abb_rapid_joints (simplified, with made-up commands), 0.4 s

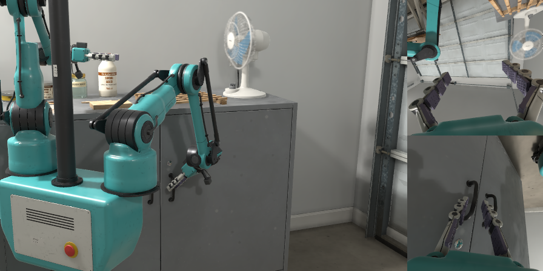R joints 1 72 158 45 84 96, 621 -12 101, 12 70 -70, -99 17 0, 34. L joints 32 2 123 86 95 92, 477 160 631, 46 -89 -7, 89 46 -5, 116. Torso joints 11. Camera -1092 -904 777, 89 40 -23, 41 -91 2
T_ROB_R: MoveAbsJ [1.3,71.9,158.0,44.9,83.9,96.0], v10, fine, tool0;
T_ROB_R: g_MoveTo 33.8;
T_ROB_L: MoveAbsJ [32.4,2.2,123.0,85.9,95.0,92.5], v10, fine, tool0;
T_ROB_L: g_MoveTo 116.0;
Set_torso [11.4];

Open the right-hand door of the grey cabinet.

T_ROB_R: MoveAbsJ [0.3,73.4,158.3,44.8,83.0,96.8], v40, fine, tool0;
T_ROB_L: MoveAbsJ [32.4,2.2,123.0,86.0,95.1,92.5], v10, fine, tool0;
